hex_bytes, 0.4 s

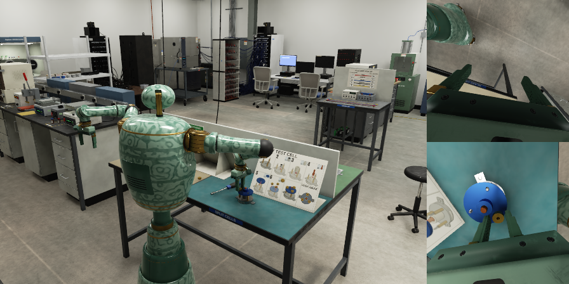R 152 859 1730, 0 100 -1, -73 -1 -68, 32. L -791 652 1933, 0 100 0, -86 0 52, 110. Base. Camera 1839, 0 31 95, 100 1 0

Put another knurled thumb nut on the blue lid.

7F08067087FD8017E5735800800800800800800000800800800
